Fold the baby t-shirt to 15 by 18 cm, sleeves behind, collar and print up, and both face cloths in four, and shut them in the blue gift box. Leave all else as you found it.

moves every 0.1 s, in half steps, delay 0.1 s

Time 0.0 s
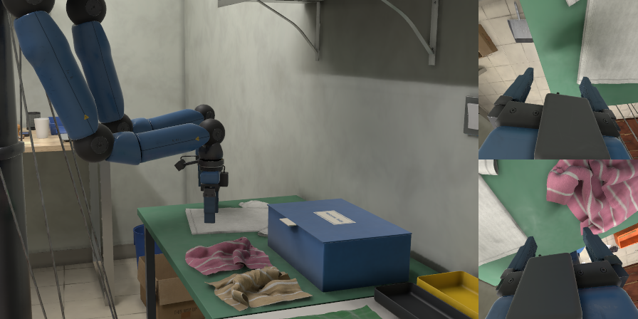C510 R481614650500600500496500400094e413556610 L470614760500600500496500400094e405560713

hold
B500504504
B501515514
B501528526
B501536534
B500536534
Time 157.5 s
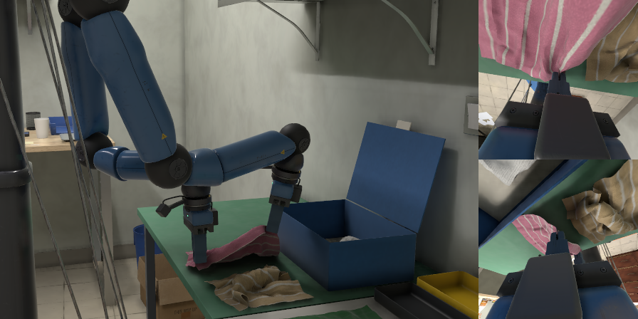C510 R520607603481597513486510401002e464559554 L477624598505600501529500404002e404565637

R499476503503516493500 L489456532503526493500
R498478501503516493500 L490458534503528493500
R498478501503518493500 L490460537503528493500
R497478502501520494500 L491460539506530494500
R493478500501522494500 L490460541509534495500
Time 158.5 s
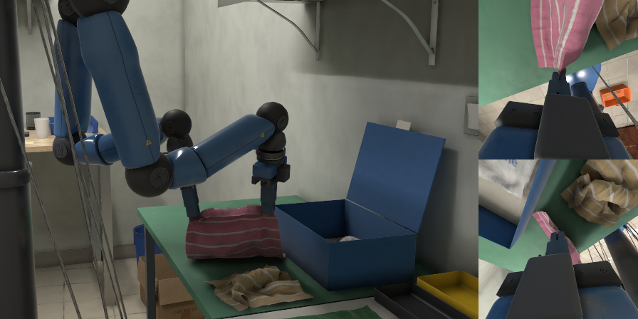C510 R517595603500598520451517415002e454563550 L472601621519598503470508405002e388564644

R480480498501524494500 L497466549509536495500
R479480496501524494500 L501466547509536495500
R479478496503524493500 L502466546507534493500
R476480496504524495500 L503468543507532493500
R474480495502526496500 L504472540506532494500
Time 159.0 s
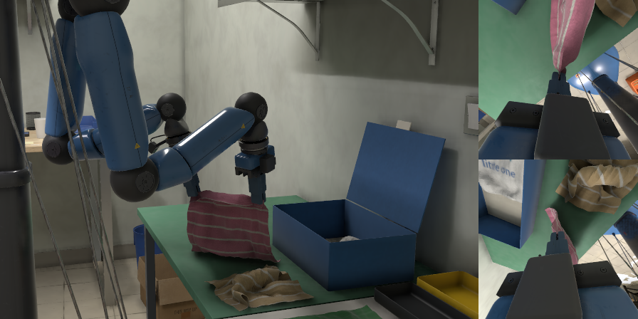C510 R511589603511597521434522429002e447564546 L472592634526597502441517421002e383563642

R471480495503526498500 L503474538507532496500
R466478495506526499500 L500472535507530496500
R463480493507528500500 L498472532504528495500
R458480493507528500500 L497474530504528495500
R455480492507526500500 L498476527507528496500
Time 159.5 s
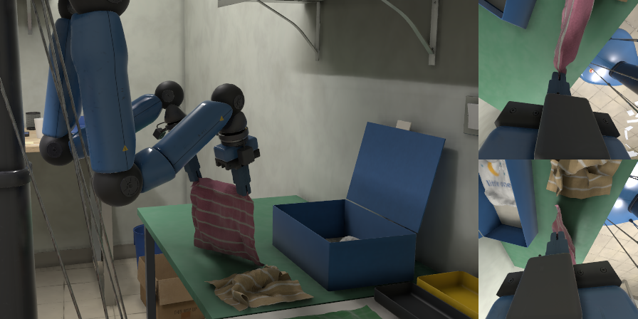C510 R501584601518596522418527450002e439565540 L472584643530595498422523442002e383563638

R455482492504524500500 L496478524507526496500
R458486493504522500500 L498480520504522495500
R464488494504520500500 L499484517503520498500
R471490495503516501500 L498488513503516498500
R478492495503512501500 L499492510503512498500
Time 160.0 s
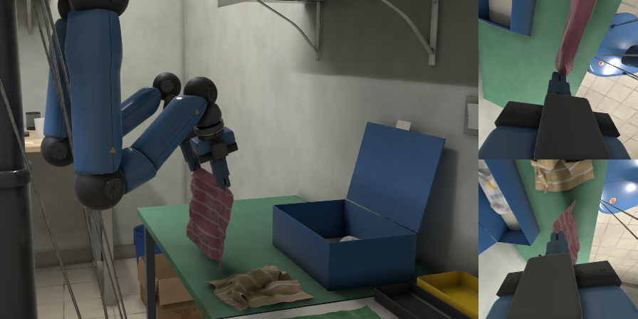C510 R490580599522595523410529468002e433565534 L471579648533594495413528460002e384564636

R486494497500508500500 L499494506502508499500
R492498498500506500500 L498496504500504500500
R496500498 L499498503500502500500
L499500503
hold
